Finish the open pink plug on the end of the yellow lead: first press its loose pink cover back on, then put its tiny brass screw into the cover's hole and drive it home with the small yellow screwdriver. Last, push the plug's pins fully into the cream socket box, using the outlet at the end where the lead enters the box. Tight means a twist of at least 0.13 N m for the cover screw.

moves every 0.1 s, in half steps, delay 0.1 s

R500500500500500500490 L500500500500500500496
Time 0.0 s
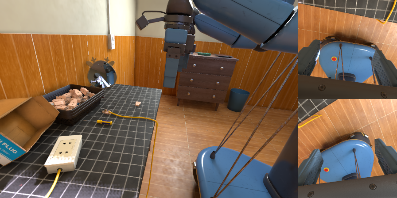C524 R543539432498600500545501590094e620497414 L516531350499600501515499599094e586495316

R474492501506518499500 L496496498502474502500
R434480501518546500479 L490488497508434503492
R410472502526562499500 L484484498512410503500
R406472502527566503478 L482484498512404503488
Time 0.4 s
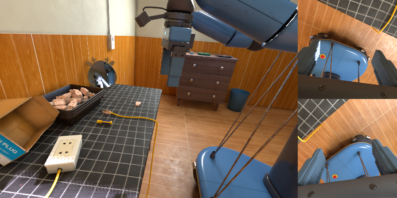C524 R534536432500600509563493577078e614497416 L515529350497600504483495598091e586495316

R404470503527566507500 L484484498514404500500
R406470502529564511490 L485482496516404498496
R406468502530564513500 L485482496518404498500
R406468502528562517490 L484482498518404496497
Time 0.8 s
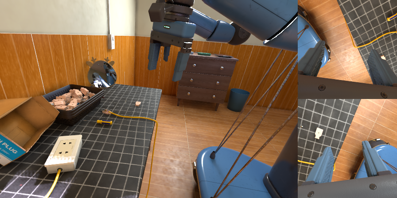C524 R513530433504595530593485535053e591493415 L511526349491599511422486561078e586496315

R403468501530562521500 L484482498519404494500
R406470502531560525500 L484482498521406492496
R432476501522542520500 L483484496523406489500
R470488499511518509500 L483482496525406489496
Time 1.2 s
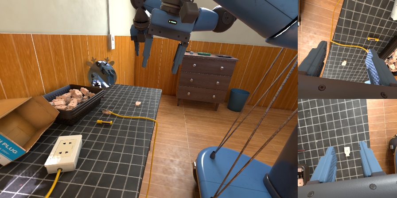C524 R491523433508587549599499486042e566480411 L507522348485597519402489482071e586496314

R496498500502504504500 L486482498527408489500
L488482497527408485496
L486482498528408483500
R500500500 L482482498530408483496
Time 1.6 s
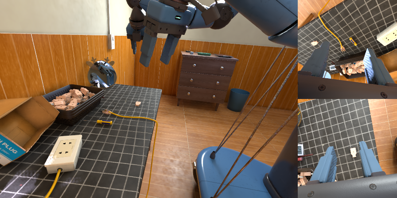C524 R491522434508587549599501484042e566479411 L504518348480595525431505428063e586496313

L484484498530410481500
L483482496532410478496
L485482496534412478500
L486482498536412476496
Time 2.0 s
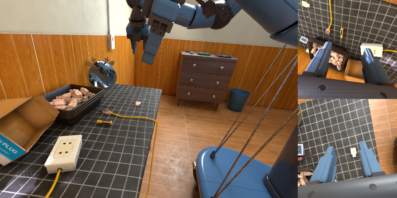C524 R491523433508587549599500484042e566479411 L500514347475591532494531405055e585496312

L484482498535412474500
L484480498537414474496
L483480496539416472500
L483482496541416469496
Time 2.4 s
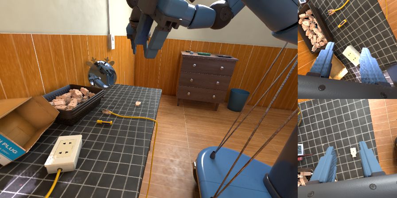C524 R491523434508587549599500484042e566479411 L497510347470587538558549435047e585496312

L485482496541416469500
L486482498541418467497
L484482498544420465500
L483482496544420465496
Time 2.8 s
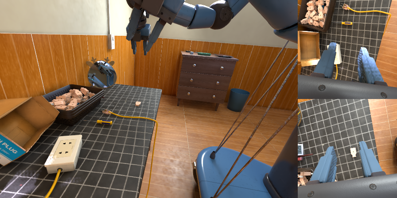C524 R491523434508587549599500484042e566479411 L493506346465583544592540499040e584495311

L483480496546422463500
L486480498546424463500
L490486497535444472500
L496494498517476488500
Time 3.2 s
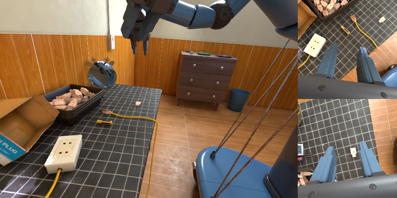C524 R491523433508587549599500484042e566479411 L489502345460577550579502561036e583495310

hold
hold
R500500500
R500506500e498506500 L500506500e498506500
R500514500e498514500 L500516500e498516500
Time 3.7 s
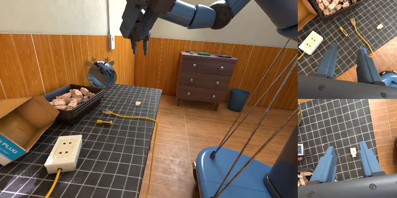C524 R491523434508587549599500484042e566479411 L489502345459576550578500563036e584495310

R500524500e500526500 L500524500e498526500
R500534500e500534500 L500534500e498536500
R500544500e500540500 L500542500e500540500
R500552500e500540500 L500550500e504542500
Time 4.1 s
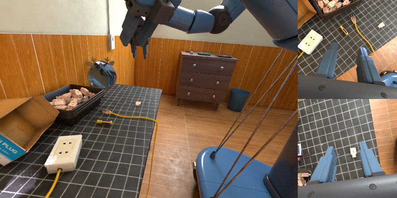C524 R491528434508587549599500484042e566485411 L489508345459576550578500563036e584501310

R500548500e500540500 L500550500e504542500
R500542500e500540500 L500544500e500540500
R502538500e500540500 L502538500e500540500
R502536500e500540500 L502536500e498540500
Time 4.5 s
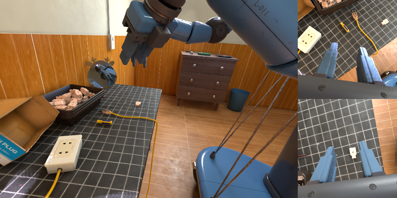C524 R491539434508587549599500484042e566494411 L489518345459576550578500563036e584510310

R500538500e498540500 L500538500e498540500
R500540500e498540500 L500540500e498540500
R500540500e498540500 L500540500e498540500
R500540500e500540500 L500540500e500540500
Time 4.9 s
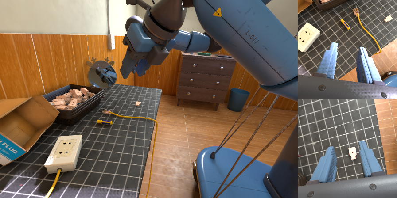C524 R491548433508587549599500484042e566503411 L489527345459576550578500563036e584519310

R500538500e498540500 L500538500e498540500
R500540500e500540500 L502540500e498540500
R500540500e500540500 L502540500e500540500
R502540500e500540500 L500540500e500540500
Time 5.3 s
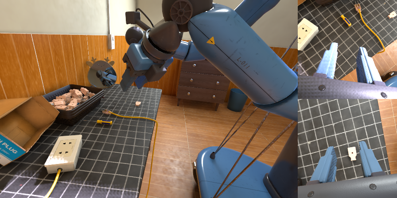C524 R491556434508587549599500484042e566512411 L489536345459576550578500563036e584528310

R502538500e500540500 L500538500e498540500
R500538500e498540500 L500538500e498540500
R500538500e498540500 L500538500e498540500
R500540500e498540500 L500540500e498540500
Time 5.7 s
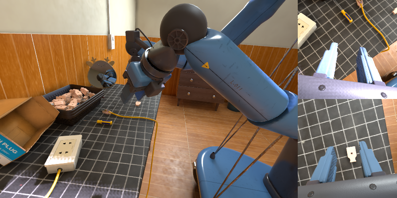C524 R491566433508587549599500484042e566523411 L489546345459576550578500563036e584539310

R500540500e500540500 L500540500e500540500
R500538500e498540500 L502538500e498540500
R500532500e498540500 L502532500e496540500
R500522500e498536500 L500524500e492536501
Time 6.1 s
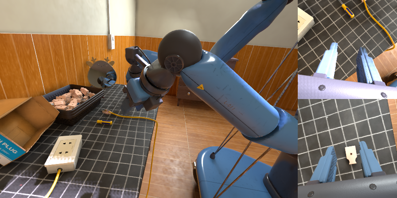C524 R491574433508587549599500484042e566529411 L489554345459576550578500563036e584545310

R500512500e498520500 L500512500e494520501
hold
hold
hold
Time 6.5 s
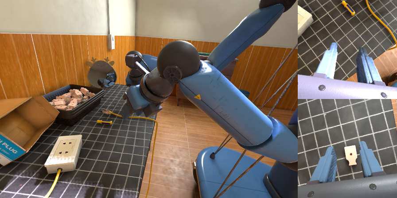C524 R491577433508587549599500484042e565534411 L489557345459576550578500563036e583550310

hold
R502528500
R504552500500500498500
R504554500
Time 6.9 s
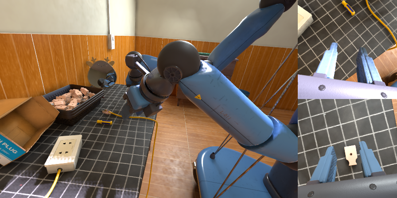C524 R491580433508587549599500484042e566534411 L489557345459576550578500563036e583550310

R500542500
R500524500
hold
hold
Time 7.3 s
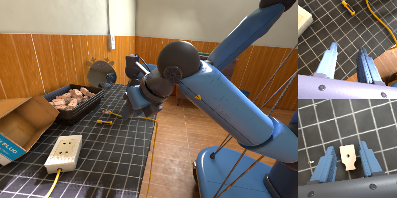C524 R491589433509587549599499484042e566535411 L489557345459576550578500563036e584550310

R500500500500500500460
R500500500500502500460
R500500500500500500460
R500500500500500500464
hold
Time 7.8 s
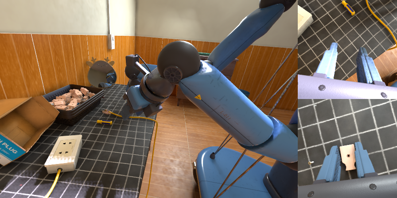C524 R491589433509587549599499484026e566534411 L489557345459576550578500563036e584550310

hold
hold
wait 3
R495470490498494500500
R484446480496482500500
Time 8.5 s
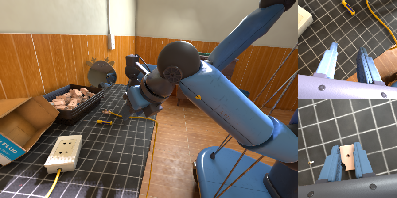C524 R491587433508587549599499485025e566535410 L489557345459576550578500563036e584550310

R467458459492458499500
R453486441488434497500
R444498432490422499500
R440500428494420503500
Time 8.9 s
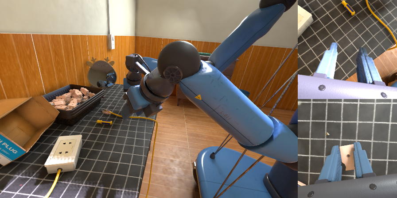C524 R483581423492590543598498521025e566535408 L489557345459576550578500563036e584550310

R440500426498420504500
R442500426503420506500
R441500424507420509500
R446500429509426511500
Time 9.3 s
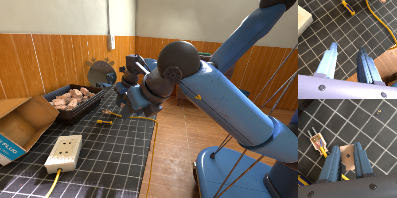C524 R470581407467589531568500573025e567535405 L489557345459576550578500563036e584550310

R467498457507456507500
R488498485502484504500
hold
hold
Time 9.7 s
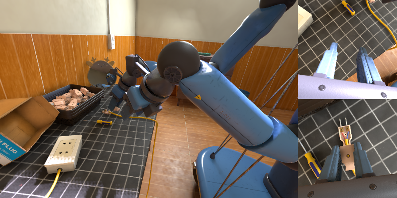C524 R464581399455586524545499589025e568535403 L489557345459576550578500563036e584550310

R481504508
R464508516498502500500
R458508521
R462510520
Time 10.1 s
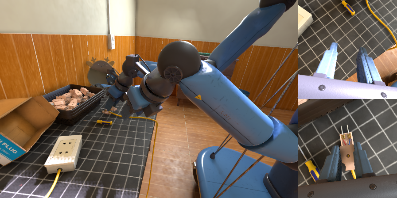C524 R459582402456587523546500589025e564533403 L489557345459576550578500563036e584550310

R475514513
R489516505500500500500
R496510502
hold
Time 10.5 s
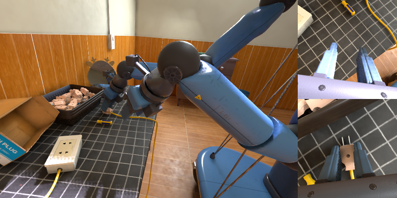C524 R454586404456587523546500589025e559528404 L489557345459576550578500563036e584550310

R500500500
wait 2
R500504500
R500508500
R502506500
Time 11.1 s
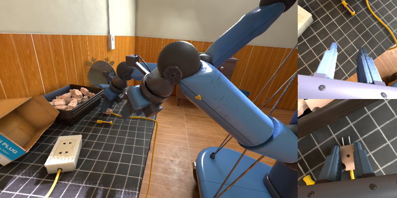C524 R454587404456587523546500589025e558528404 L489557345459576550578500563036e584550310

R502502500
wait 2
R500500500500500500510
R500500500500500500508
hold
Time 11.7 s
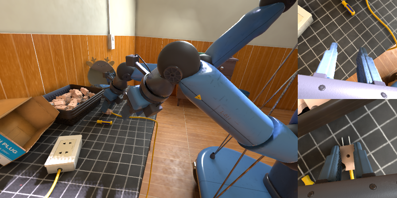C524 R454587404456587523546500589025e558528404 L489557345459576550578500563036e584550310

hold
hold
hold
hold
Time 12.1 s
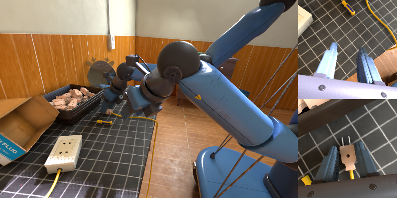C524 R454587404456587523546500589033e558528404 L489557345459576550578500563036e584550310

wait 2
R500484502
R498470502500500500479
R498478500
hold
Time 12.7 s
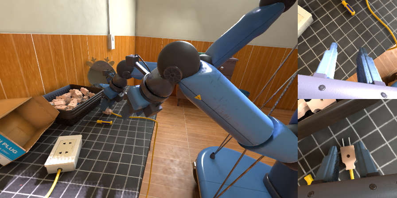C524 R454584404456587523546500589033e558528404 L489557345459576550578500563036e584550310

hold
hold
hold
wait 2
R500508500
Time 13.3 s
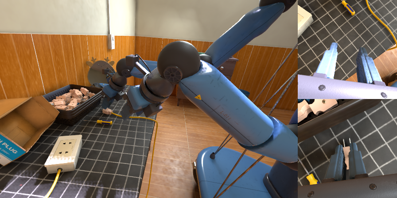C524 R454583404456587523546500589012e558528404 L489557345459576550578500563036e584550310

R500516500
R502512500
R502504500
hold
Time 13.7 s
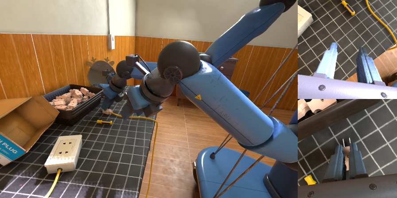C524 R454585404456587523546500589012e558527404 L489557345459576550578500563036e584550310

hold
R500502500
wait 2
R502502500
R502502502
hold
R500502502
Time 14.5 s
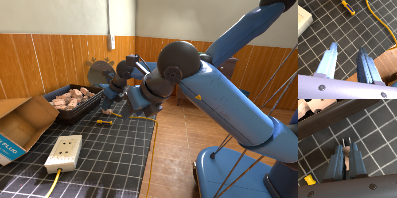C524 R454585404456587523546500589012e558528404 L489557345459576550578500563036e584550310

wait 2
R500502500
R500506500
R498510502
R498512502
R498516502
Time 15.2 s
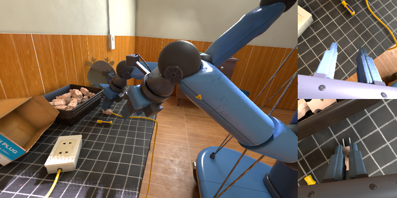C524 R453585404455586523546500589012e558527404 L490557345459576550578500563036e584550310

R498520502
R496522502
hold
hold
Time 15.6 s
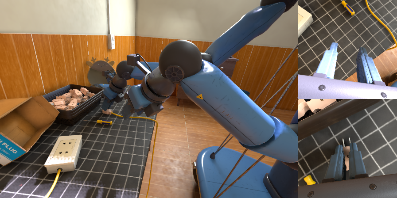C524 R453586404456586523546500589012e557527404 L490556345459576550578500563036e584550310

R496522504
L496502502
R498520502
R498510502
R500496500500500500516
R502480498
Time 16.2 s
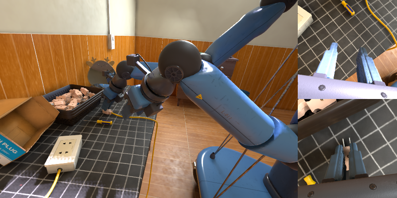C524 R453585404456587523546500589012e558527404 L489557345459576550578500563036e583550310

R502466498500498502500
R504474500 L502498500
hold
hold
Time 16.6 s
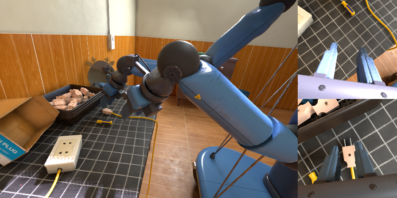C524 R454581404455586523545500589028e559528404 L489557345459576550578500563036e583550310

hold
hold
hold
R521500540
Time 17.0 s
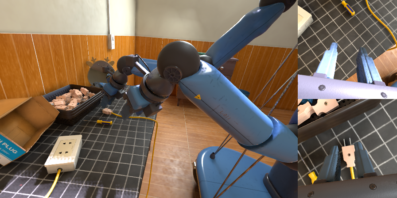C524 R454581404455586523545500589028e559528404 L489557345459576550578500563036e583550310

R543500582
R553502597
R551502597500500500497
R551504595
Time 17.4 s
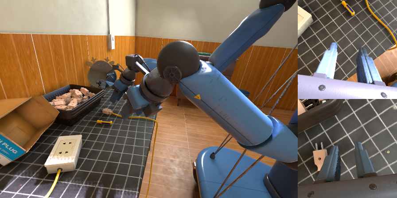C524 R463581420455586523545500589028e567536411 L489557345459576550578500563036e583550310

R548502589500500500497
R530500555
R510500519
hold
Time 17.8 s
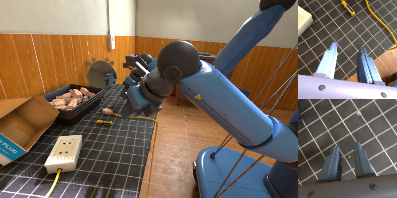C524 R471581436455586522545501589025e576541417 L489557345459576550578500563036e583550310

hold
hold
hold
R502514496500502498500
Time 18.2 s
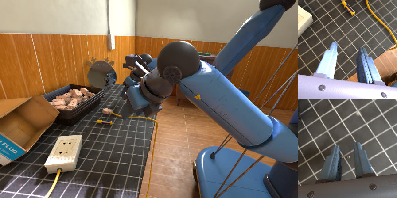C524 R471581436455586523545500589025e576541417 L489557345459576550578500563036e583550310

R503526494
R504526496
R502520498
R500512500
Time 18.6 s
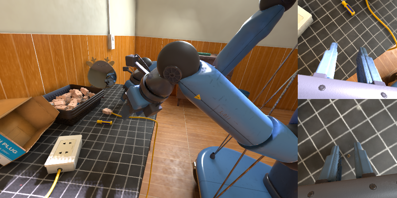C524 R471586435456587523546500589025e577541417 L489557345459576550578500563036e583550310

hold
hold
hold
R500498500500500500475
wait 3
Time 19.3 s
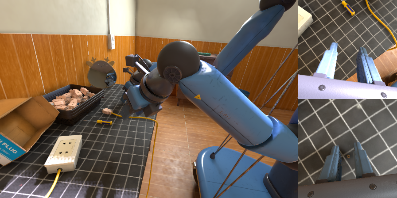C524 R471587435456587523546500589025e577542417 L489557345459576550578500563036e583550310

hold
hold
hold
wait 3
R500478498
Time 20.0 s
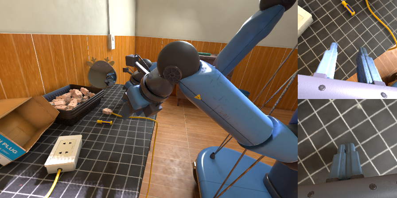C524 R471587435456587523546500589004e577542417 L489557345459576550578500563036e583550310

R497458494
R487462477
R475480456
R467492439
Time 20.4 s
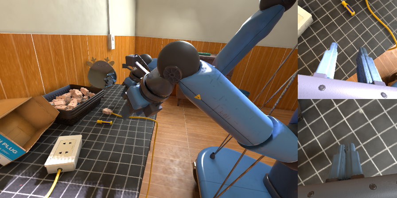C524 R470581433456587523546500589005e575541416 L489557345459576550578500563036e583550310

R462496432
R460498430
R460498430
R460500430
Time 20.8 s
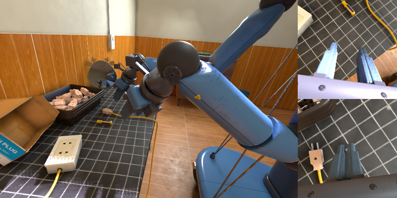C524 R462580418456587523546500589005e567536411 L489557345459576550578500563036e583550310

R463502434
R475508454
R489514477
R497512492
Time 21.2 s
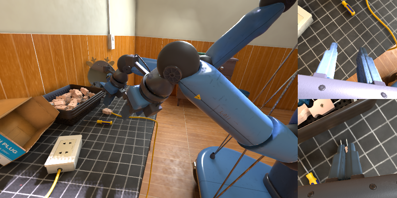C524 R454581405456587523546499589005e559528404 L489557345459576550578500563036e583550310

hold
hold
hold
R500502500
R498504500
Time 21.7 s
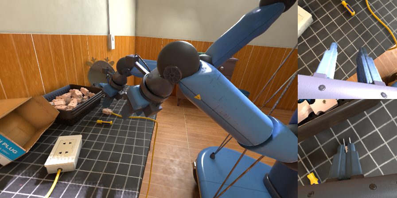C524 R454583404456587523546500589004e558528404 L489557345459576550578500563036e583550310

R498508500
R500510500
hold
hold
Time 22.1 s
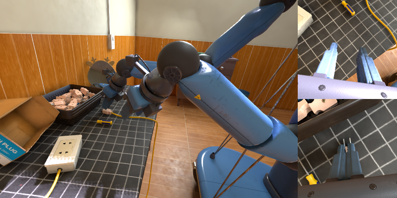C524 R453584404456587523546500589004e558527404 L489557345459576550578500563036e583550310

R502500502
R502496502
hold
hold
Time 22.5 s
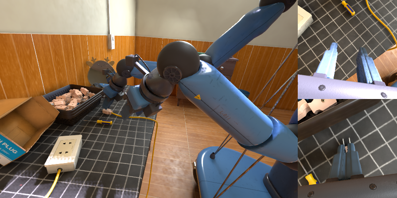C524 R454584404456587523546500589004e558528404 L489557345459576550578500563036e583550310

R500502500
R500506500
hold
hold
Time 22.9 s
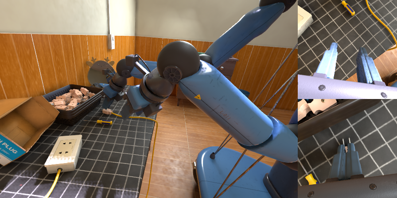C524 R454584404456587523546500589004e558528404 L489557345459576550578500563036e583550310

hold
R500502500
R500506500
hold
